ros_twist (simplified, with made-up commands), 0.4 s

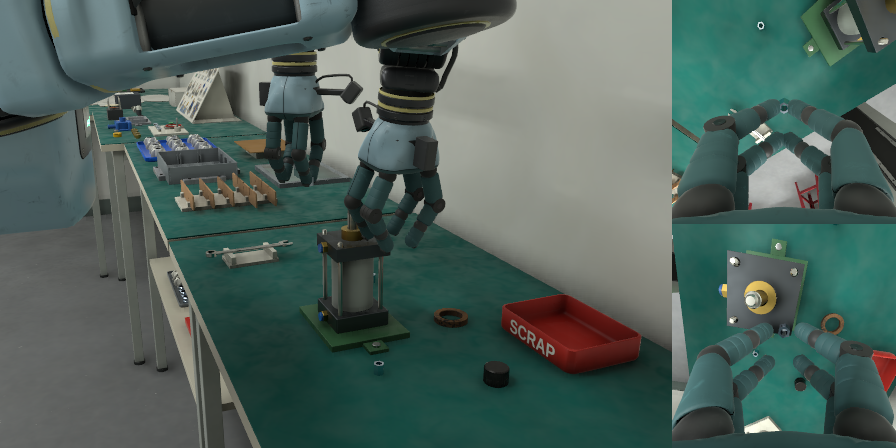R 437 -72 131, -4 13 -99, 99 17 -1, 19, tips 19 -18 131, 19 18 131, -19 17 131, -19 -18 131. L 388 123 163, -1 0 -100, -63 -78 0, 4, tips 18 10 130, 19 -10 130, -19 -6 129, -19 5 129. Base. Camera 120 -714 359, 35 89 -29, 93 -36 -1

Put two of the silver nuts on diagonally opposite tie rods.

right_twist: {linear: {x: 0.044, y: -0.016, z: -0.012}, angular: {x: 0.49, y: 0.29, z: 1.16}}
right_gripper: {position: 0.019}
right_thumb: {thumb_x: 0.000, thumb_y: 0.000, thumb_z: 0.000}
right_index: {index_x: 0.000, index_y: 0.000, index_z: 0.000}
right_middle: {middle_x: 0.000, middle_y: 0.000, middle_z: 0.000}
right_ring: {ring_x: 0.000, ring_y: 0.000, ring_z: 0.000}
left_twist: {linear: {x: -0.054, y: -0.217, z: -0.030}, angular: {x: 0.02, y: -0.02, z: 1.11}}
left_gripper: {position: 0.000}
left_thumb: {thumb_x: 0.000, thumb_y: 0.000, thumb_z: 0.000}
left_index: {index_x: 0.000, index_y: 0.000, index_z: 0.000}
left_middle: {middle_x: 0.000, middle_y: 0.000, middle_z: 0.000}
left_ring: {ring_x: 0.000, ring_y: 0.000, ring_z: 0.000}
cmd_vel: {linear: {x: 0.000, y: 0.000}, angular: {z: 0.000}}
